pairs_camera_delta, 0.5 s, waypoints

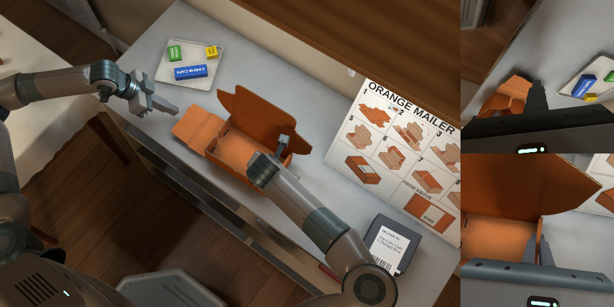R 145 50 1304, 25 3 97, 82 53 -23, 9. L -172 -131 1392, 60 27 75, -21 -85 48, 0. Base. Camera 1263, -9 -39 -92

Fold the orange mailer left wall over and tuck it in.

R: position x=+2 y=+1 z=-2 rotation rx=+2.7 ry=-3.4 rz=+1.1 grip=-3 | L: position x=+1 y=-5 z=+14 rotation rx=+0.3 ry=-0.1 rz=-0.2 grip=+1 | base forward=+0 left=+0 turn_left=+0.0
